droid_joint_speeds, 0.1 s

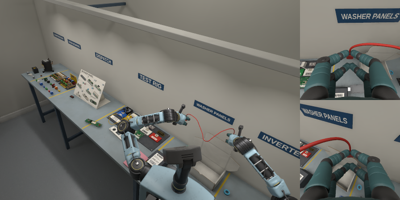R joints 102 54 -59 121 74 -88 141, 505 -159 419, 79 20 -58, 24 -97 0, 0, tips 19 -7 131, 19 9 132, -19 5 130, -19 -5 130. L joints 101 54 -57 121 73 -89 141, 506 150 421, 79 -20 -58, -24 -97 0, 1, tips 19 8 130, 19 -9 129, -19 -5 130, -19 5 131. Torso joints 706. Base. Camera -452 -105 1219, 72 40 -57, 51 -86 5

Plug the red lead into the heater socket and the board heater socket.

[0.01, -0.02, 0.00, 0.00, -0.01, -0.01, 0.01, 1.00, 0.000, 0.000, 0.000, 0.000, 0.000, 0.000, 0.000, 0.000, 0.000, 0.000, 0.000, 0.000, -0.01, 0.02, 0.01, 0.00, 0.01, 0.01, -0.01, 1.00, 0.000, 0.000, 0.000, 0.000, 0.000, 0.000, 0.000, 0.000, 0.000, 0.000, 0.000, 0.000, 0.000, -0.106, 0.145, -0.04]
